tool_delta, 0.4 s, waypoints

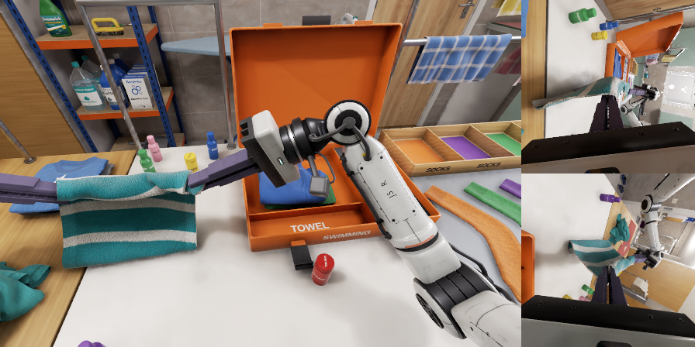R -109 291 300, -90 43 -4, -42 -89 -19, 5. L -330 291 272, 87 44 24, 37 -89 28, 4. Base. Head -5 42. Camera 1268, 0 67 74, 100 0 0

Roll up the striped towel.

R472469516510502498495 L537481518510500502496 B500500500
